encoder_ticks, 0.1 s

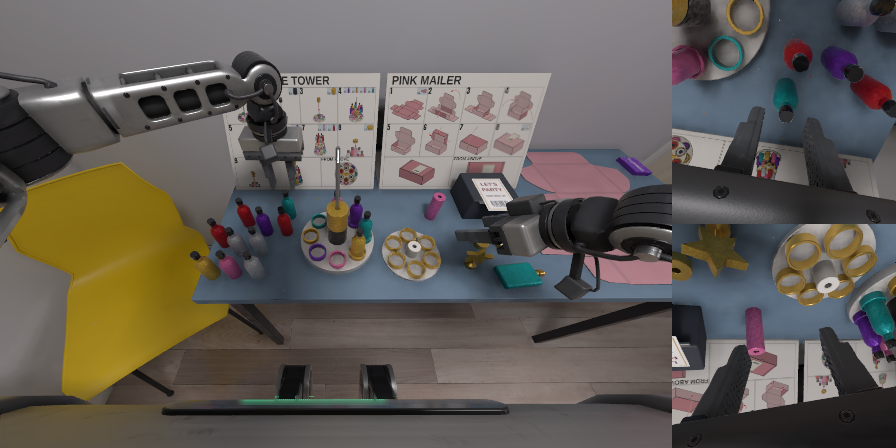R joints 105 95 -122 141 -122 45 -151, 365 -267 144, 55 28 -79, -45 89 0, 61. L joints 87 28 -91 83 -93 87 -127, 504 121 138, 1 0 -100, 4 100 0, 35. Torso joints 382. Base. Head 0 53. Camera 115 0 487, 61 0 -80, 0 -100 0
3242,3126,659,3648,659,2564,331,61,3036,2370,1017,2996,993,3043,602,35,382,0,0,2048,2047,2647

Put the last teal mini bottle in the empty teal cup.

3242,3126,659,3648,660,2564,331,61,3022,2362,1012,2960,984,3026,566,35,382,0,0,2048,2047,2647
